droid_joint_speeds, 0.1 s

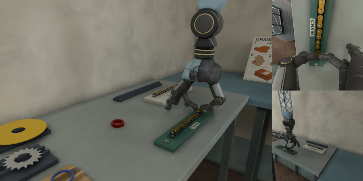R joints 15 36 5 136 -22 8 6, 485 -78 896, 0 0 -100, 100 9 0, 6, tips 0 -16 158, 30 99 174, 0 13 160, -30 100 174. Torso joints 605. Camera 221 524 1159, 65 -70 -30, -74 -68 0

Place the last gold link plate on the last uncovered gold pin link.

[-0.01, 0.04, -0.02, -0.01, -0.01, -0.03, 0.00, 1.00, 0.000, 0.000, 0.000, 0.000, 0.000, 0.000, 0.000, 0.000, 0.000, 0.000, 0.000, 0.000, 0.000]
